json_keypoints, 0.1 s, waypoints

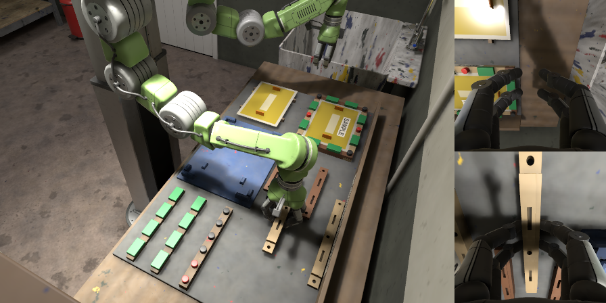R 543 -234 44, 1 0 -100, -100 -3 -1, 20, tips 18 -16 146, 18 19 146, -18 19 146, -18 -17 146. L 455 413 153, 0 0 -100, 0 100 0, 24, tips 18 20 146, 18 -20 147, -18 -20 147, -18 20 147. Base. Camera 628 -740 813, -31 62 -72, 89 45 0
{"right": {"points": [542.3, -233.1, 163.7, 563.4, -232.8, 43.9, 523.6, -234.2, 43.5], "thumb": [18.4, -16.4, 146.2], "index": [18.4, 19.4, 146.2], "middle": [-18.4, 18.9, 146.0], "ring": [-18.4, -17.0, 145.7]}, "left": {"points": [454.8, 412.7, 272.6, 455.0, 434.9, 152.6, 454.9, 391.0, 152.5], "thumb": [18.4, 19.9, 146.5], "index": [18.4, -20.0, 146.8], "middle": [-18.4, -20.0, 146.8], "ring": [-18.4, 20.1, 146.9]}, "base": [0.0, 0.0, 0.000]}

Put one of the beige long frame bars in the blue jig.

{"right": {"points": [539.2, -224.7, 183.7, 551.8, -224.2, 63.7, 526.1, -225.0, 63.7], "thumb": [18.4, 3.2, 136.9], "index": [18.4, -9.6, 132.7], "middle": [-18.4, -9.8, 132.6], "ring": [-18.4, 10.6, 132.4]}, "left": {"points": [453.8, 413.7, 273.4, 454.4, 436.2, 153.4, 453.7, 391.3, 153.4], "thumb": [18.4, 19.9, 147.2], "index": [18.4, -20.3, 147.0], "middle": [-18.4, -20.3, 147.0], "ring": [-18.4, 20.0, 147.0]}, "base": [0.3, -0.1, 0.000]}
